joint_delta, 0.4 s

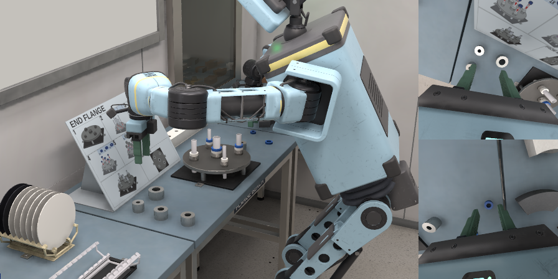R joints 115 92 -112 131 -106 71 -129, 317 -413 48, 0 1 -100, -17 -99 -1, 41. L joints 127 48 -103 101 -85 84 -128, 518 258 165, 0 0 -100, -1 -100 0, 53. Torso joints 399. Base. Camera -121 1867 908, 24 -90 -37, -97 -26 -1

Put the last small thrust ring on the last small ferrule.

R466485480476469453504500 B500500500
